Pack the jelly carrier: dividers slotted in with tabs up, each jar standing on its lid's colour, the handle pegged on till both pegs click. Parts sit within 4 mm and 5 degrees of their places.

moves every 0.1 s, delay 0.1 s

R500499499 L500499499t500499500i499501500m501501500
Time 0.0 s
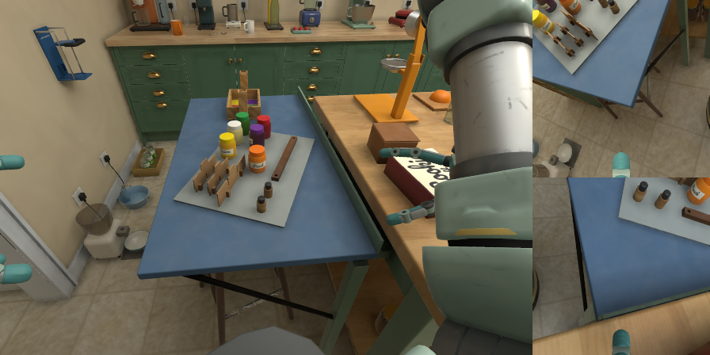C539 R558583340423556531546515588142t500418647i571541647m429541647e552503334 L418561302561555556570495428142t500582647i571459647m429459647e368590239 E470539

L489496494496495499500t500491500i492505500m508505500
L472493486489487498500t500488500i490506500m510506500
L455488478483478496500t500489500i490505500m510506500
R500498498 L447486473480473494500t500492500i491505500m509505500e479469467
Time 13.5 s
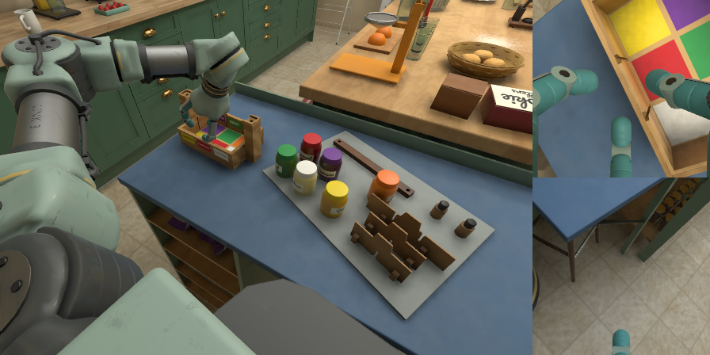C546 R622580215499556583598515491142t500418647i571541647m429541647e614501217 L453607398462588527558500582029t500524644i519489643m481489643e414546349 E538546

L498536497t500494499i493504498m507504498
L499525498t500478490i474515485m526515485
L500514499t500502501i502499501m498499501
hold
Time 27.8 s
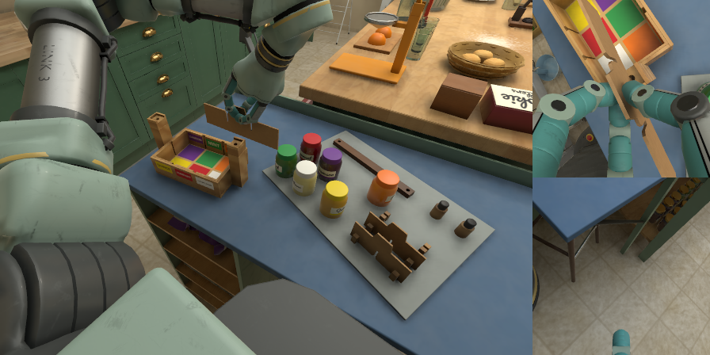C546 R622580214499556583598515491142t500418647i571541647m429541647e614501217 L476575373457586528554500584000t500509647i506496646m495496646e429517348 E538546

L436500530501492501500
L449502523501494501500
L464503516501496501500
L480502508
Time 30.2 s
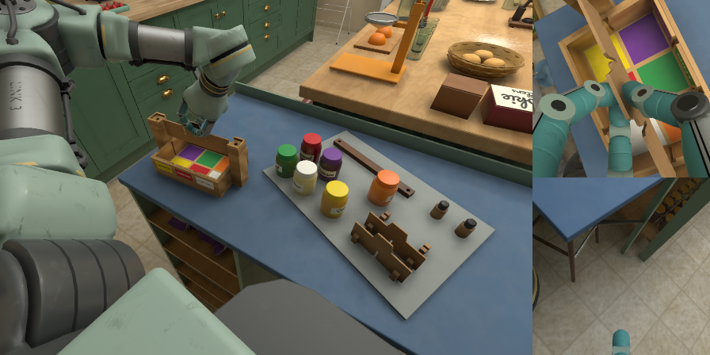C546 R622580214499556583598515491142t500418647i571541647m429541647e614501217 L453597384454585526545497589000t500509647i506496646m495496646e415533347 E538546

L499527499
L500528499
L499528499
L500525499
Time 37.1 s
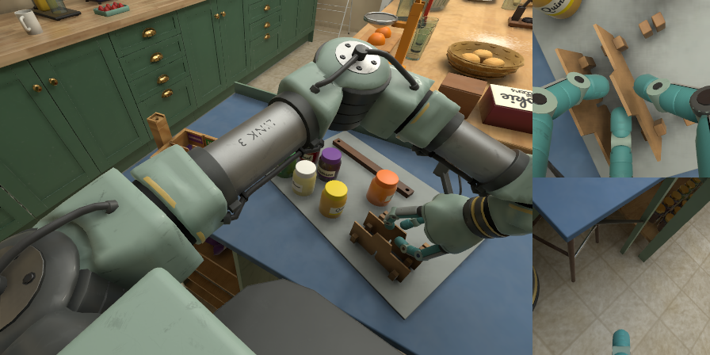C546 R621580215499556583598515491142t500418647i571541647m429541647e613501218 L561610320471586542583500556023t500520646i517490647m483490647e520540330 E538546

Lt500496500i497502500m504503500
Lt500495500i496503500m505503500
Li496503500
Lt500495500i496503500m505503499
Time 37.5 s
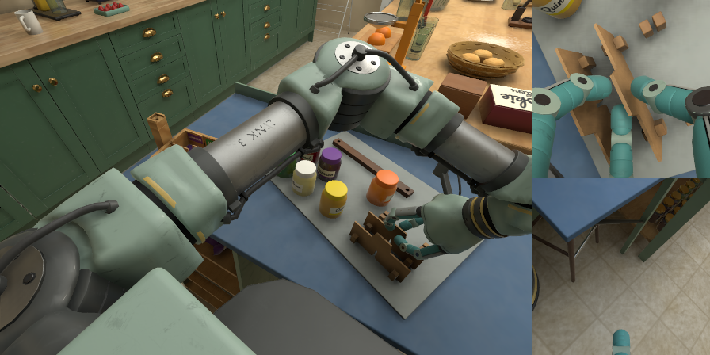C546 R621580215499556583598515491142t500418647i571541647m429541647e613501218 L561610320471586542583500556015t500516646i514492647m487493647e520540330 E538546

Lt500495500i495503500m505503500
Lm505503500
Lt500495500i495503500m505502500
Lt500500499i495503500m505503500
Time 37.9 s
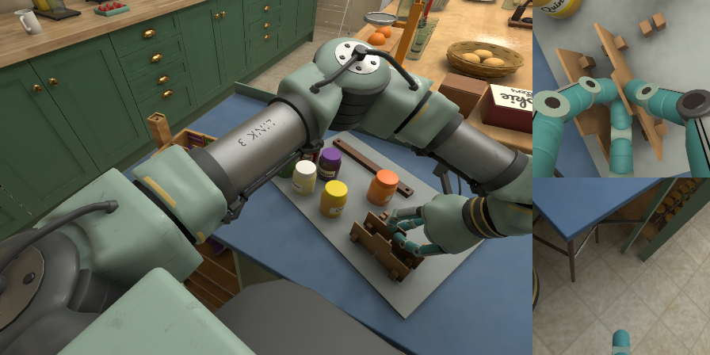C546 R621580215499556583598515491142t500418647i571541647m429541647e613501218 L561610320471586542583500556006t500512647i509495647m491495647e520540330 E538546

Lt500499499i498501499m502502499
Lt500491495i490506493m511507493
Lt500482491i482511486m519512485
Lt500478487i475514479m524515479
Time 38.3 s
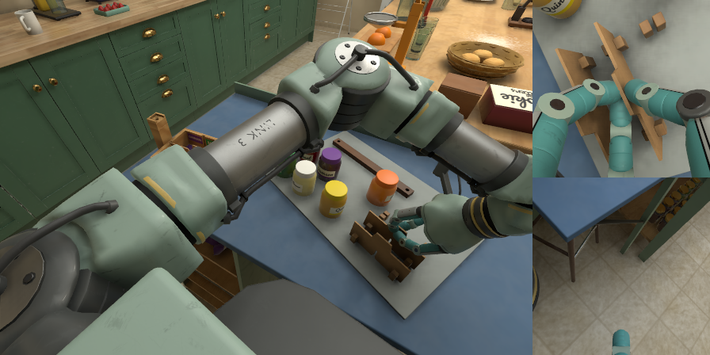C546 R621580215499556583598515491142t500418647i571541647m429541647e613501218 L561610321471586542583500556000t500510646i506496646m494496646e520540330 E538546

L499497500i477514481
L499486500i477514481m523515481
L499472500
L498452500
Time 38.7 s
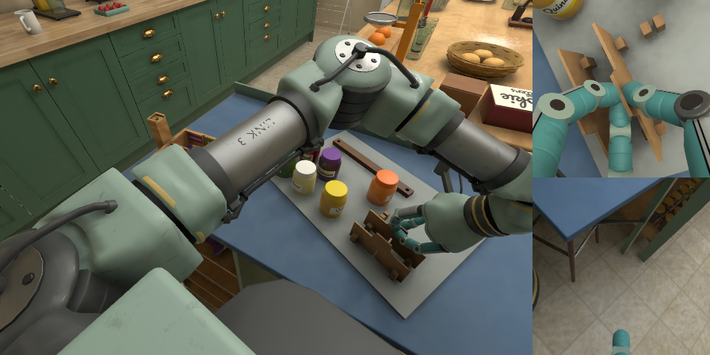C546 R621580215499556583598515491142t500418647i571541647m429541647e613501218 L561608321471586542583500556000t500509646i506496645m495496646e520539330 E538546

L496438501499501499500e490459497
L489428505499503499500e481451500
L479428511498505499500e470450506
L463438520498510500500e454455517
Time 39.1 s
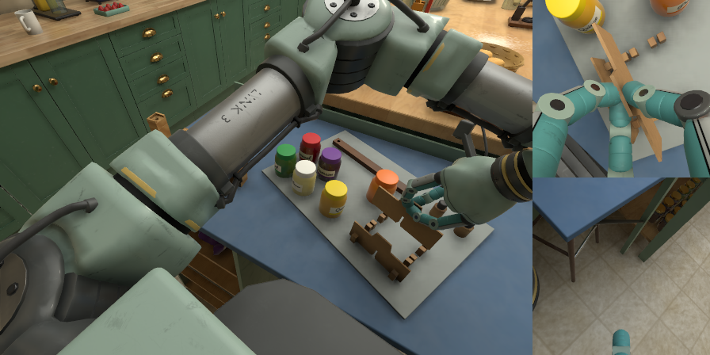C546 R621580215499556583598515491142t500418647i571541647m429541647e613501218 L559585322474587542585500553000t500509646i506496645m495496646e513521331 E538546

L448453528497514500500
L436473535497518499500
L430486538497519499500m522516481
L428495539497520499500
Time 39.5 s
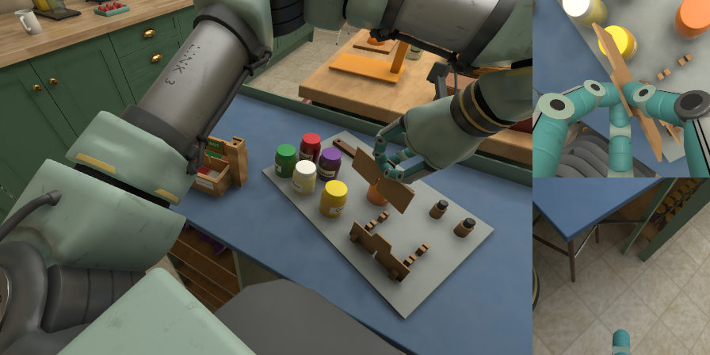C546 R621580215499556583598515491142t500418647i571541647m429541647e613501218 L540573333483589543593500537000t500509646i506496645m495496646e489512342 E538546

L428498539497520500500
L429499539498520499500
L429499539499520499500
L428499539500520499500
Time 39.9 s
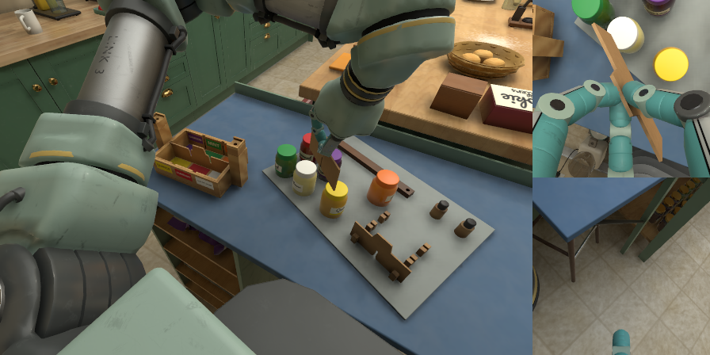C546 R621580214499556583598515491142t500418647i571541647m429541647e613501217 L520573345493590543599500516000t500509646i506496645m495496646e465513349 E538546

L428499540501520500500
L428500540501520500500
L428500540501520500500
L428499539502520499500
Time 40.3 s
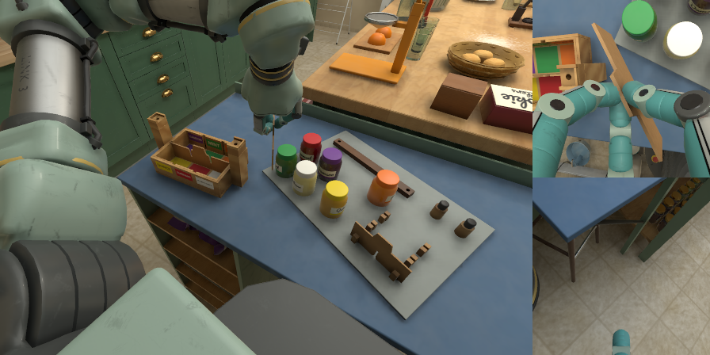C546 R622580214499556583598515491142t500418647i571541647m429541647e614501217 L496573359504590544600499492000t500509646i506496645m495496646e430519349 E538546

L428500539503520499500
L429504538504520499500m521517482
L432512537504519500500
L444526531504516500500
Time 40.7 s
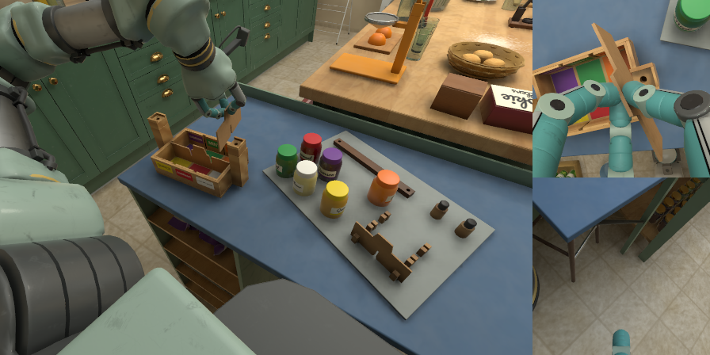C546 R622580215499556583598515491142t500418647i571541647m429541647e614501218 L470574375518588544594498466000t500509646i505496645m495496646e394542334 E538546

L458539523504512501500
L475541513503508501500
L488534505
L496519501
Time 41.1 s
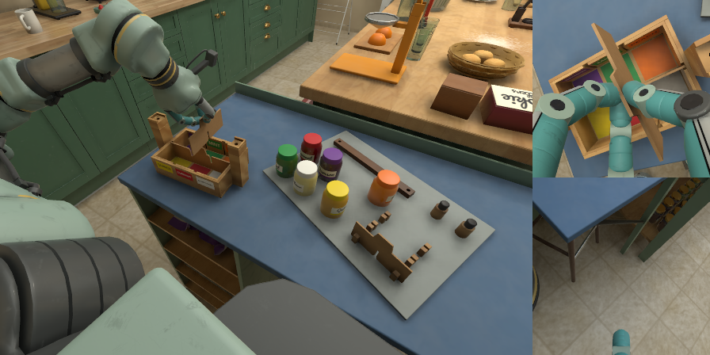C546 R622580215499556583598515491142t500418647i571541647m429541647e614501218 L459587382523587545589500455000t500509646i505496645m495496646e385555325 E538546

L500509499500500500500
L500501499
hold
hold
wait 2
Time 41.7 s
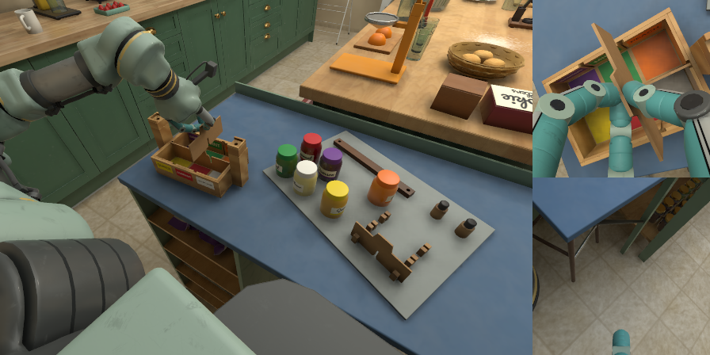C546 R622580215499556583598515491142t500418647i571541647m429541647e614501218 L459590382522587545589500455000t500509646i505496645m495496646e384555325 E538546

L501498498
hold
L501498498
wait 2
L499507498499501500500
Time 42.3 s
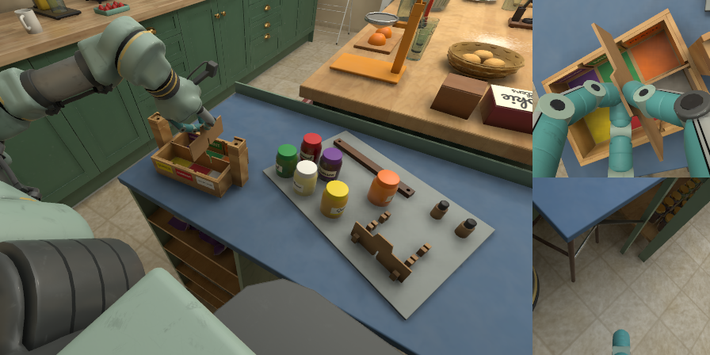C546 R622580215499556583598515491142t500418647i571541647m429541647e614501218 L459590381522587545589500455000t500509646i505496645m495496646e384555325 E538546

L498515498
L497522498498501500500t501480488m520518482
L498522498499501500500
L499521499
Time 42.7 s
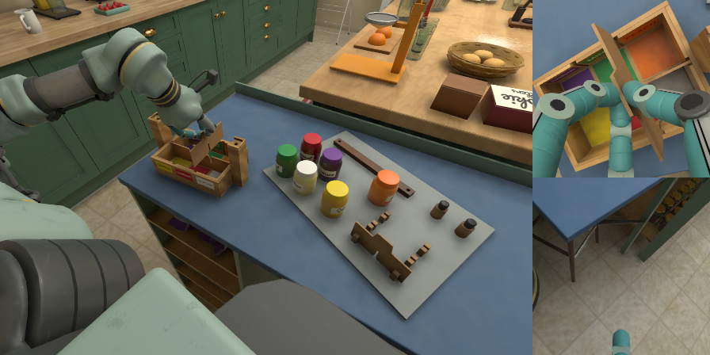C546 R622580215499556583598515491142t500418647i571541647m429541647e614501218 L459596381523587543589499454000t500509646i505496645m495497646e384557324 E538546

L500521499
L500523499
L499526498
L499525498
